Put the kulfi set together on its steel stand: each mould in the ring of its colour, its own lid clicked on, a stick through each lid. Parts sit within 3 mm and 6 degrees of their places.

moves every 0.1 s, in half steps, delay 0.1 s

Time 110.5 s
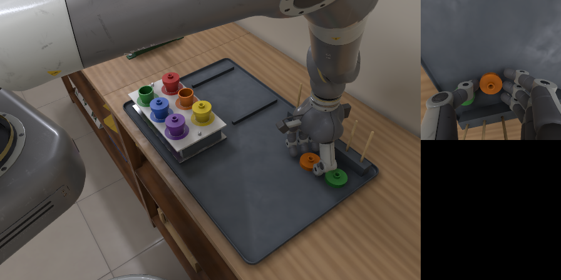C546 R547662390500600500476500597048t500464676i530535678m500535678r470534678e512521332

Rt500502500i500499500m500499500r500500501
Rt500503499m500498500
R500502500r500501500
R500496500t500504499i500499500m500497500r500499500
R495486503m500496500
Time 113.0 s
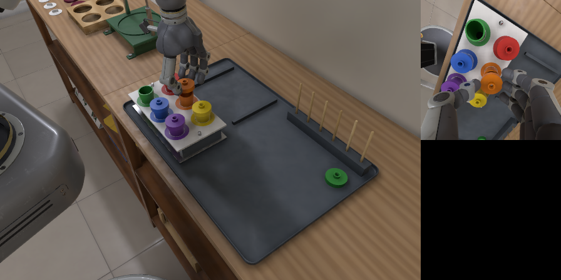C546 R470636438501600501550499586044t500467675i530531678m500534678r470531678e480491374

R498500499
R498498499500500500500
hold
hold
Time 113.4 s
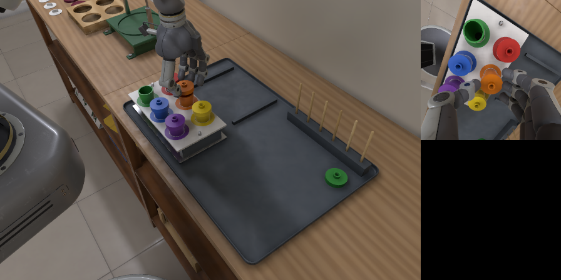C546 R470637438501600502551498586044t500467675i530531678m500534678r470531678e479492375

hold
hold
R501512498
R501522496501500498500
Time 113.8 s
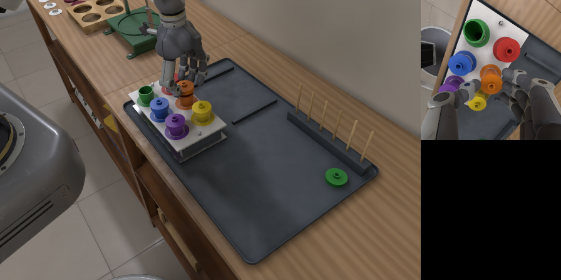C546 R470637438501600502551498586044t500467675i530531678m500534678r470531678e480492375

R500524497
R500518500
R500510500
hold
